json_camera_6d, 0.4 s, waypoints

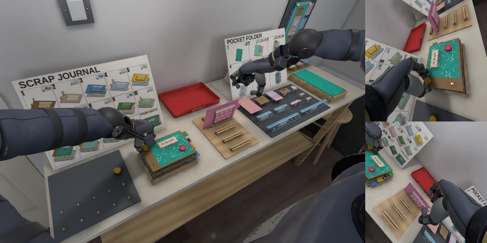R 213 -101 672, -6 72 69, -77 -48 43, 23, tips 16 20 107, 17 74 107, 6 44 74, -10 40 66, -22 39 59. L -126 85 652, -6 72 69, -44 60 -67, 17, tips 15 -30 124, 24 -62 125, 6 -63 125, -10 -43 56, -22 -42 51. Base. Camera 598, 6 -72 -69
{"right": {"position": [0.213, -0.101, 0.672], "rotation": [-0.636, 0.508, -0.581, -0.769, -0.476, 0.426], "gripper": 0.023, "thumb": [0.016, 0.020, 0.107], "index": [0.017, 0.074, 0.107], "middle": [0.006, 0.044, 0.074], "ring": [-0.010, 0.040, 0.066], "little": [-0.022, 0.039, 0.059]}, "left": {"position": [-0.126, 0.085, 0.652], "rotation": [0.895, 0.348, -0.280, -0.442, 0.601, -0.666], "gripper": 0.017, "thumb": [0.015, -0.030, 0.124], "index": [0.024, -0.062, 0.125], "middle": [0.006, -0.063, 0.125], "ring": [-0.010, -0.043, 0.056], "little": [-0.022, -0.042, 0.051]}, "base": [0.000, 0.000, 0.000]}

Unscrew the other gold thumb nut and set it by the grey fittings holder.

{"right": {"position": [0.212, -0.102, 0.672], "rotation": [-0.636, 0.508, -0.581, -0.769, -0.476, 0.426], "gripper": 0.023, "thumb": [0.016, 0.020, 0.107], "index": [0.016, 0.073, 0.107], "middle": [0.006, 0.044, 0.074], "ring": [-0.010, 0.040, 0.066], "little": [-0.021, 0.039, 0.059]}, "left": {"position": [-0.125, 0.085, 0.652], "rotation": [0.998, 0.054, 0.028, -0.017, 0.689, -0.724], "gripper": 0.002, "thumb": [0.017, -0.043, 0.120], "index": [0.023, -0.055, 0.122], "middle": [0.006, -0.057, 0.122], "ring": [-0.010, -0.043, 0.056], "little": [-0.021, -0.042, 0.051]}, "base": [0.000, 0.000, 0.000]}
